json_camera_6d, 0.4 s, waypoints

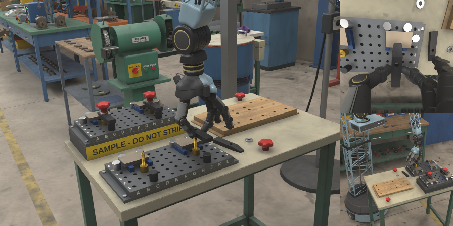R 84 48 1154, 9 92 37, 86 -26 43, 19, tips 0 -22 175, 30 95 176, 0 20 177, -30 96 176. Camera 570, -6 -93 -35
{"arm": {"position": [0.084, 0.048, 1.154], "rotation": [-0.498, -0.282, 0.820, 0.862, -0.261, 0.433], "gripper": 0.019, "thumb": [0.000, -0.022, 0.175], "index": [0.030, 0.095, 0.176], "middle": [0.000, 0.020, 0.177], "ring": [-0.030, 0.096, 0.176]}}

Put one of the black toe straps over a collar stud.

{"arm": {"position": [0.084, 0.064, 1.162], "rotation": [-0.497, -0.276, 0.822, 0.861, -0.277, 0.428], "gripper": 0.005, "thumb": [0.000, 0.002, 0.164], "index": [0.030, 0.095, 0.176], "middle": [0.000, -0.016, 0.159], "ring": [-0.030, 0.096, 0.176]}}
